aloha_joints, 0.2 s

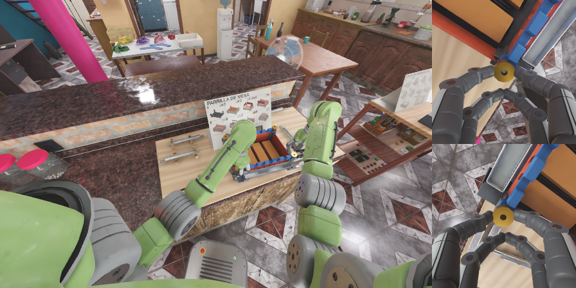R joints 12 18 63 29 125 141 55, 593 -310 1072, 0 0 -100, 53 85 0, 22, tips 18 -20 146, 18 18 146, -18 6 146, -18 -4 145. L joints -31 -16 89 41 63 -151 149, 440 -22 1072, 0 0 -100, -57 -82 0, 21, tips 19 18 145, 18 -19 146, -18 -5 145, -18 5 146. Torso joints 823. Base. Camera 109 12 1664, 62 11 -78, 17 -99 0
[-0.547, -0.279, 1.554, 0.717, 1.095, -2.635, 2.607, 0.17, 0.019, 0.018, 0.145, 0.018, -0.019, 0.146, -0.018, -0.005, 0.145, -0.018, 0.005, 0.146, 0.216, 0.310, 1.098, 0.503, 2.186, 2.463, 0.953, 0.17, 0.018, -0.020, 0.146, 0.018, 0.018, 0.146, -0.018, 0.006, 0.146, -0.018, -0.004, 0.145, 0.823, 0.000, 0.000, 0.000]

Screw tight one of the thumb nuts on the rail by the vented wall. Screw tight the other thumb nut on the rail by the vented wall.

[-0.540, -0.269, 1.531, 0.740, 1.122, -2.666, 2.443, 0.05, 0.018, -0.007, 0.133, 0.018, 0.020, 0.124, -0.018, 0.030, 0.120, -0.018, -0.031, 0.120, 0.221, 0.310, 1.072, 0.544, 2.162, 2.495, 1.107, 0.05, 0.019, 0.006, 0.133, 0.018, -0.018, 0.127, -0.018, -0.027, 0.124, -0.018, 0.029, 0.122, 0.823, 0.000, 0.000, 0.000]
